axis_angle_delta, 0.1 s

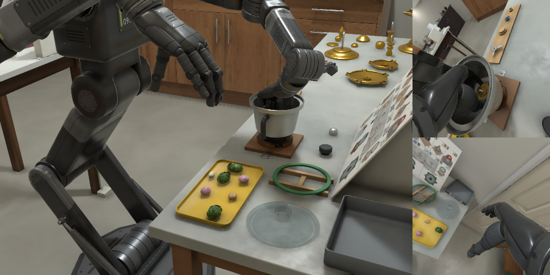R 425 -379 320, 0 0 -100, 100 0 0, 96, tips 15 -12 123, 21 106 124, 4 106 125, -13 107 122, -28 104 102. L 446 75 66, -5 -5 -100, 79 -61 -1, 24, tips 15 -19 124, 15 -72 125, 6 -45 63, -10 -43 56, -22 -42 51. Base. Camera 766 -984 584, -40 80 -46, 90 44 -3

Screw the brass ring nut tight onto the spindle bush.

right position: 0.0 0.0 0.0; rotation: 0.98 -0.09 -0.18 0.1
left position: -0.1 -0.3 0.1; rotation: 0.06 0.06 1.00 1.0; gripper: 0.9; thumb: -0.1 -0.8 -0.1; index: 0.1 0.8 -0.1; middle: 0.0 0.0 0.0; ring: 0.0 0.0 0.0; little: 0.0 0.0 0.0
base: 0.0 0.0 0.0
